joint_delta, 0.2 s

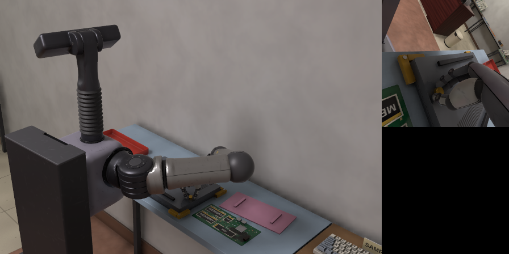R joints 99 48 61 101 132 53 100, 418 -75 42, -1 0 -100, -34 94 1, 9, tips 13 27 105, 20 48 105, 5 50 105, -9 37 47. Torso joints 744. Base. Camera -711 -957 991, 71 56 -43, 63 -78 3

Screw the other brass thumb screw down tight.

R498493505491502514480491t500504499i499499500m500497499r500500500
